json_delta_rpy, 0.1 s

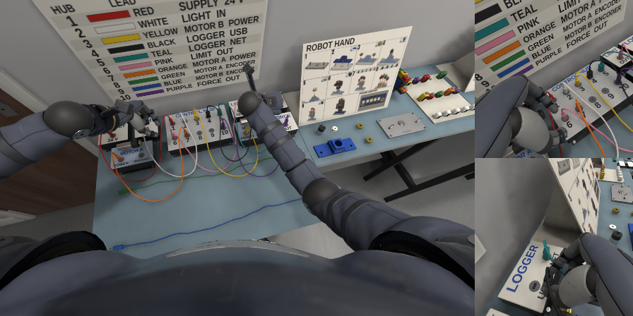R 641 -108 100, 56 14 -82, 25 -97 0, 5, tips 15 32 124, 16 60 126, 7 44 66, -10 42 58, -22 41 53. L 456 246 190, 2 -34 -94, -100 -5 -1, 13, tips 15 -27 124, 15 -67 126, 6 -43 74, -10 -40 66, -22 -39 59. Base. Head 0 63. Camera 113 0 667, 45 0 -89, 0 -100 0

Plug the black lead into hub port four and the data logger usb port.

{"right": {"position": {"x": 0.2, "y": -0.1, "z": -0.7}, "grip": 0.00}, "left": {"position": {"x": -0.6, "y": 0.7, "z": 0.3}, "rotation": {"roll": 0.0, "pitch": 0.0, "yaw": -0.2}}}
